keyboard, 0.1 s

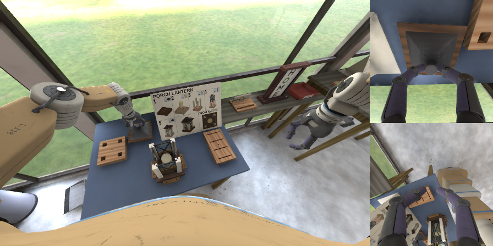R 407 418 227, 0 100 0, -14 0 -99, 20, tips 0 -19 145, 0 18 146. L -294 626 444, -5 98 17, -96 0 -29, 21, tips 0 19 146, 0 -19 146. Base. Camera 709, 0 80 60, 100 0 0

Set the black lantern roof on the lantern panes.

L> d1 r20 s1 x15
